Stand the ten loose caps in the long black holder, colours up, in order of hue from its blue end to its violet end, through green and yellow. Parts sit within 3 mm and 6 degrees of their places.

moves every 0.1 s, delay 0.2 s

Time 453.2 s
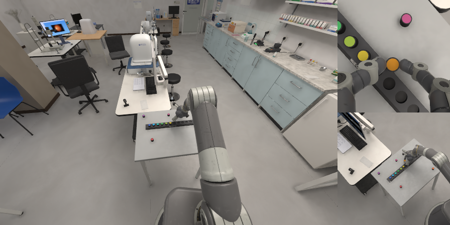C546 R518707433464588531557494582020t500476675i530610669m500519678r470607670e536577341

R500507496
R500502499499499500500r500498501
hold
hold
hold
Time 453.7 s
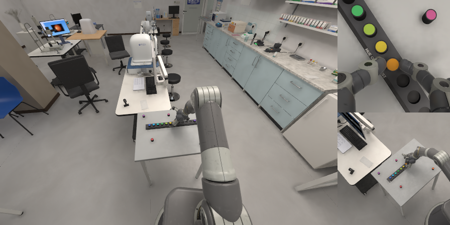C546 R516711427460588526547495588020t500476675i530605672m500519678r470602673e540578342

hold
R501501501
R501502501
R501503500
R500504500
R500505500
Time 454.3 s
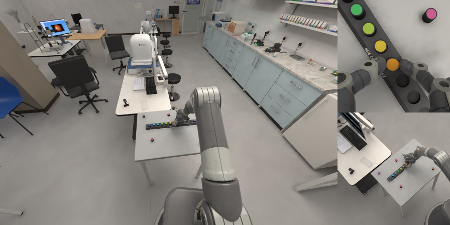C546 R517711427460588525547496588020t500476675i530605672m500519678r470601673e540578342

R500504500
R500502500
hold
hold
R500501500t500503499i500505497m500494498r500499500
Rt500501500i500502499m500498500
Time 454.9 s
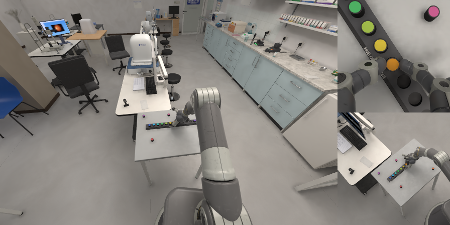C546 R517713427460588525547496588020t500476675i530605672m500519678r470601673e540580343

Rt500499500i500499500m500501500r500501500
Rt500498500i500498501m500502500r500501500
Rt500496500m500503499
R500498500t500495500m500504499
R502488498t500487501i500509494m500511500r500511493
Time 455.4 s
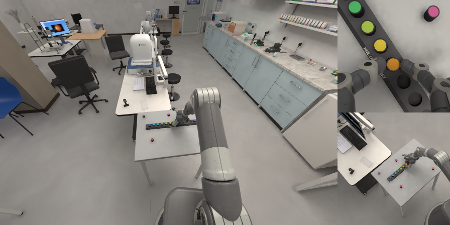C546 R517713427460588525547496588023t500475675i530605672m500521678r470602673e540580343

R506479494500501500500t500490500i500514490r500515490
R519478481500505500500t500495500i500515489r500515489
R531483469500509499500i500511491r500513490
R536490463499512499500i500507494r500509493
R537497460499515500500r500506495e518474481
